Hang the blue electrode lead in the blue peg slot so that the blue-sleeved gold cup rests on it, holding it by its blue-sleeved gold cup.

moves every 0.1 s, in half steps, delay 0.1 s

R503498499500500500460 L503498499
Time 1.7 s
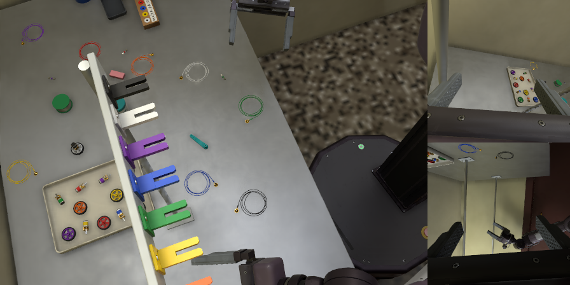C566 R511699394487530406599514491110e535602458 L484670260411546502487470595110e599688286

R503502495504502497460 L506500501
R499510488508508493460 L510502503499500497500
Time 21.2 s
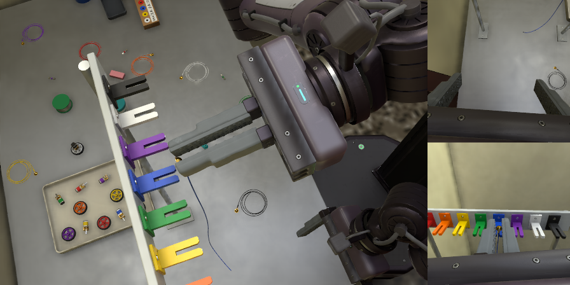C566 R485588285408516464463491592009e508635369 L531700277451584477469508595110e627696303

R486498497
R487498498
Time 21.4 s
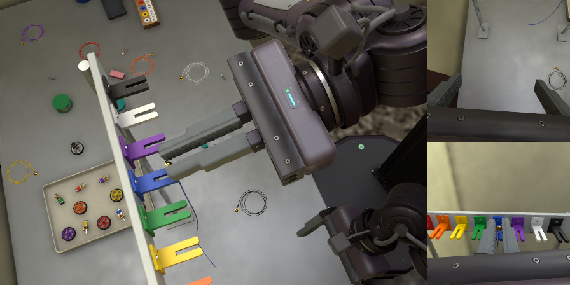C566 R483588284408516465463491592009e507635369 L531700277451584477469508595110e627696303

R494498499
hold
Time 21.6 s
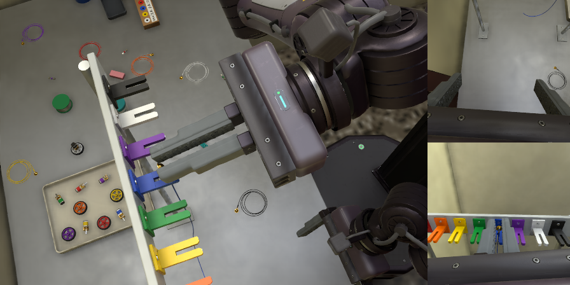C566 R481588284408516465463491592009e507635369 L531700277451584477469508595110e627696303

hold
hold
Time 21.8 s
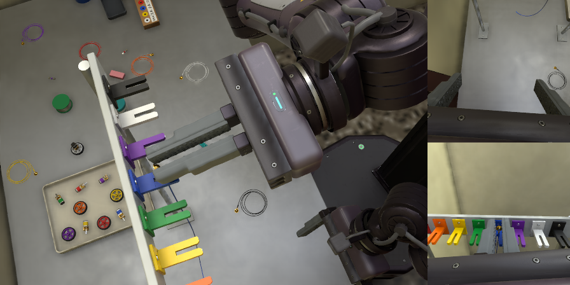C566 R481588284408516465463491592009e507635369 L531700277451584477469508595110e627696303

hold
R503500504
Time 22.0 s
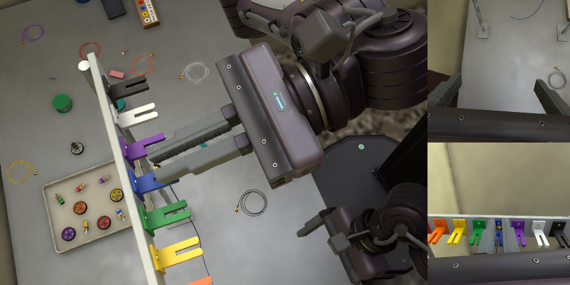C566 R481588284408516465463491592009e507635369 L531700277451584477469508595110e627696303

hold
hold
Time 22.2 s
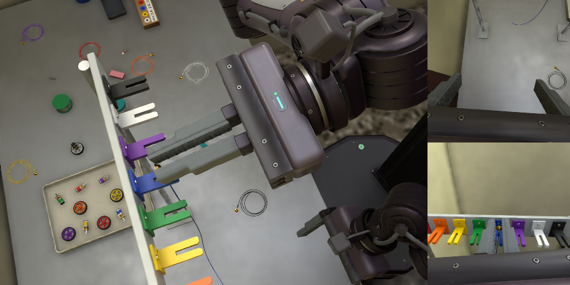C566 R481588284408516464463491592009e507635369 L531700277451584477469508595110e627696303

hold
hold
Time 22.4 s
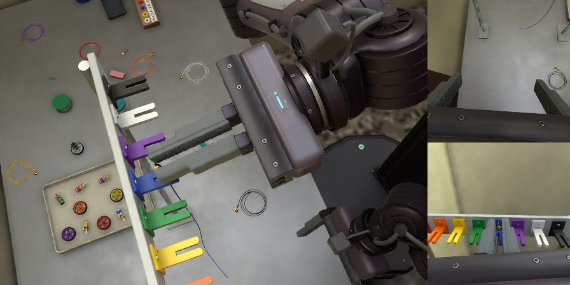C566 R481588284408516464463491592009e507635369 L531700277451584477469508595110e627696303

hold
hold
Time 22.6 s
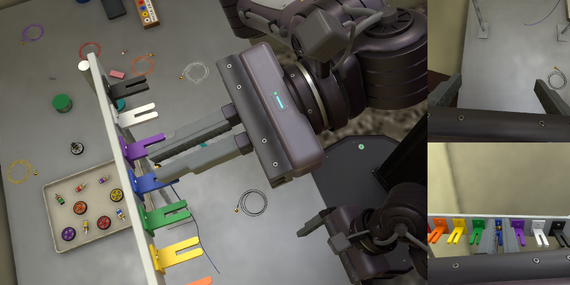C566 R481588284408516465463491592009e507635369 L531700277451584477469508595110e627696303

hold
hold
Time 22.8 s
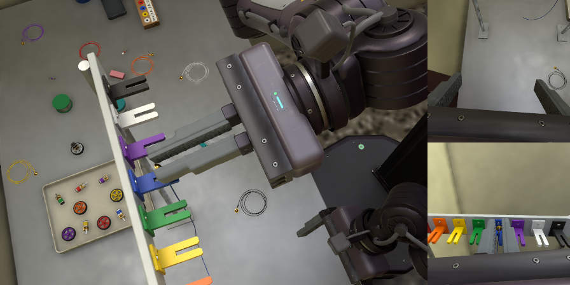C566 R481588284408516465463491592009e507635369 L531700277451584477469508595110e627696303

hold
hold
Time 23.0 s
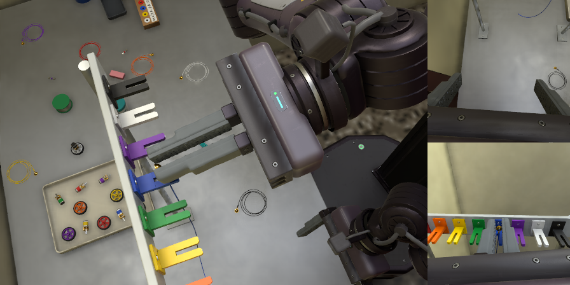C566 R481588284408516465463491592009e507635369 L531700277451584477469508595110e627696303

hold
hold
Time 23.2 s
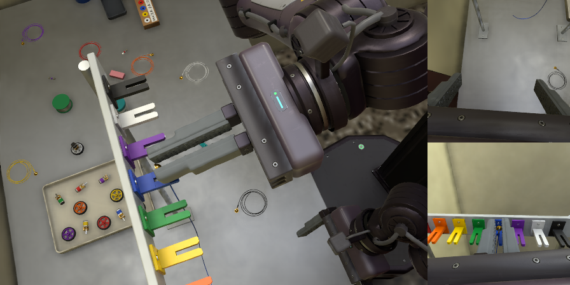C566 R481588284408516465463491592009e507635369 L531700277451584477469508595110e627696303

hold
hold
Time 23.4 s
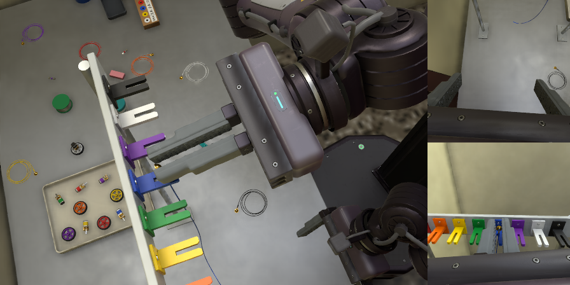C566 R481588284408516465463491592009e507635369 L531700277451584477469508595110e627696303

hold
hold
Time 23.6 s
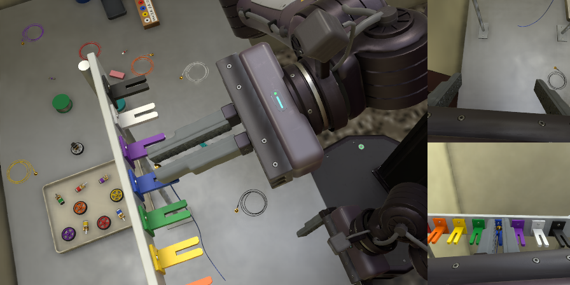C566 R481588284408516465463491592009e507635369 L531700277451584477469508595110e627696303

hold
hold
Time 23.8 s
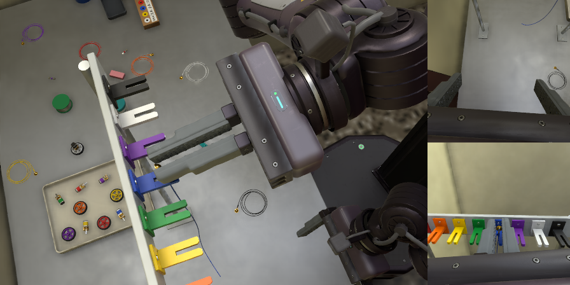C566 R481588284408516465463491592009e507635369 L531700277451584477469508595110e627696303

hold
hold
